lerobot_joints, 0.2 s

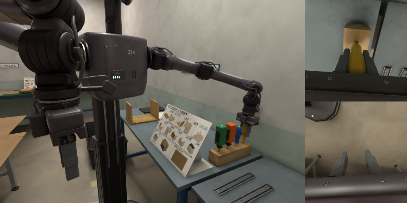R joints 130 58 -126 112 -81 18 49, 444 -292 365, 0 0 -100, 100 0 0, 36. L joints 59 64 -75 34 -74 6 -45, 413 642 137, -2 -6 -100, 97 -22 0, 27. Torso joints 879. Base. Camera 747 -327 556, -76 60 -24, 62 78 0
{"right_j1.pos": 129.5, "right_j2.pos": 57.6, "right_j3.pos": -126.1, "right_j4.pos": 111.8, "right_j5.pos": -81.0, "right_j6.pos": 17.9, "right_j7.pos": 49.4, "right_grip.pos": 33, "left_j1.pos": 59.1, "left_j2.pos": 64.4, "left_j3.pos": -74.6, "left_j4.pos": 34.1, "left_j5.pos": -74.5, "left_j6.pos": 5.6, "left_j7.pos": -44.7, "left_grip.pos": 24, "t1.pos": 879.1, "forward.pos": 0.0, "left.pos": 0.0, "turn_left.pos": 0.0}

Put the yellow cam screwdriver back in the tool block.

{"right_j1.pos": 129.6, "right_j2.pos": 57.6, "right_j3.pos": -126.1, "right_j4.pos": 111.8, "right_j5.pos": -81.1, "right_j6.pos": 17.9, "right_j7.pos": 49.4, "right_grip.pos": 33, "left_j1.pos": 58.7, "left_j2.pos": 63.4, "left_j3.pos": -74.8, "left_j4.pos": 32.5, "left_j5.pos": -73.7, "left_j6.pos": 6.1, "left_j7.pos": -45.2, "left_grip.pos": 0, "t1.pos": 879.1, "forward.pos": -0.1, "left.pos": 0.0, "turn_left.pos": 0.0}
